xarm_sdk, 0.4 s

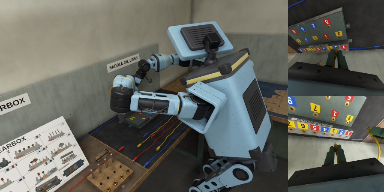R 632 66 198, 33 29 -90, -49 87 11, 11. L 564 177 182, 32 -29 -90, 49 86 -10, 11. Base. Camera -248 944 760, 60 -67 -44, -77 -63 -8
right.set_servo_cartesian([631.8, 65.7, 198.4, 173.3, 25.4, -153.6])
right.set_gripper_position(89)
left.set_servo_cartesian([564.0, 176.8, 181.6, -173.4, 24.7, 153.1])
left.set_gripper_position(89)
base.move(0.0, 0.0, 0.0)

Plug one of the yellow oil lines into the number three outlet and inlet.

right.set_servo_cartesian([650.6, 75.0, 148.7, 177.2, 31.4, -151.8])
right.set_gripper_position(0)
left.set_servo_cartesian([580.7, 168.0, 117.4, -177.1, 30.8, 151.5])
left.set_gripper_position(0)
base.move(0.0, 0.1, 0.0)
